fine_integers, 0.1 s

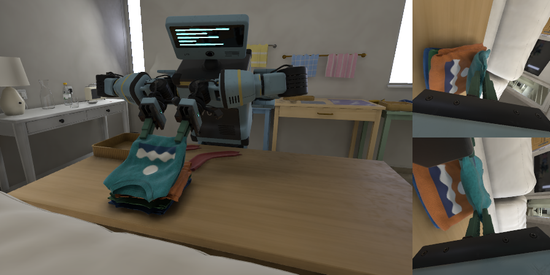R 631 -78 158, 79 9 -61, 61 -1 79, 7. L 632 39 158, 79 -6 -62, 62 0 79, 8. Base. Camera 1246 309 354, -92 -28 -27, -29 96 0
63099,-7789,15842,16702,17306,9181,749,63182,3934,15820,16872,16394,7597,763,0,0,0

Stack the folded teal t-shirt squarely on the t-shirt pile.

62136,-7761,14424,16540,17186,9279,520,62130,3934,14408,16762,16321,7645,600,0,3,0
